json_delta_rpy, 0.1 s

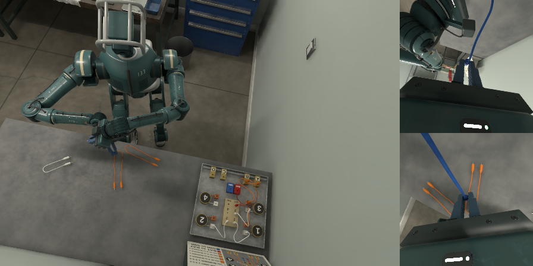R 450 -111 945, 49 18 -85, 35 -94 0, 11. L 466 -161 1167, -7 -69 -72, 100 -10 0, 11. Base. Camera 916 134 2203, -39 16 -91, 12 98 12

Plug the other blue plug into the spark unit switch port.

{"right": {"position": {"x": 1.3, "y": -0.7, "z": 0.5}, "rotation": {"roll": 0.0, "pitch": 0.0, "yaw": 0.4}, "grip": 0.00}, "left": {"position": {"x": 4.9, "y": 8.4, "z": -2.1}, "rotation": {"roll": 1.7, "pitch": -0.2, "yaw": -2.7}, "grip": 0.00}}
